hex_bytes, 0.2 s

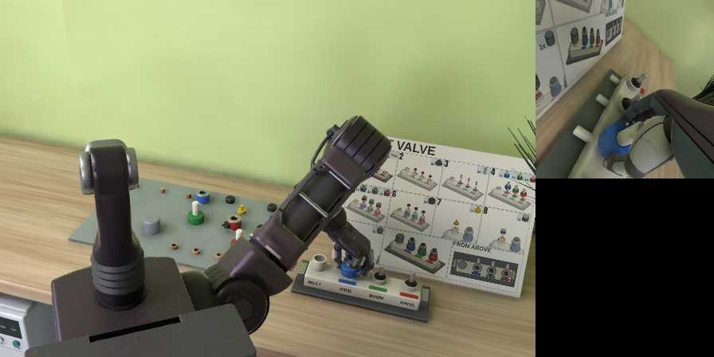R 218 816 1022, 0 100 1, 93 1 -36, 32, tips 13 15 104, 20 61 106, 4 59 105, -8 34 48, -18 34 43. Base. Camera 877, 2 51 86, 100 -5 0

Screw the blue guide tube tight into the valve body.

7FE7FB8057FC81AC7EC9B800800800800800800800800800800800800800800800800800800
